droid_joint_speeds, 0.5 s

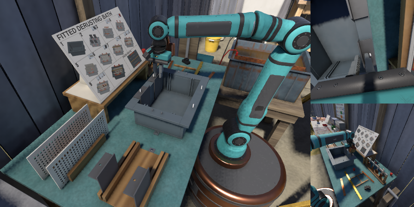R joints -27 -12 105 0 87 110, 487 213 141, 0 -1 -100, 99 12 0, 16. Base. Camera 84 910 639, 39 -65 -65, -86 -52 0

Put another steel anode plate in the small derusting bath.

[-0.37, 0.04, -0.12, 0.00, 0.08, 0.37, 0.86, 0.000, 0.000, 0.000]
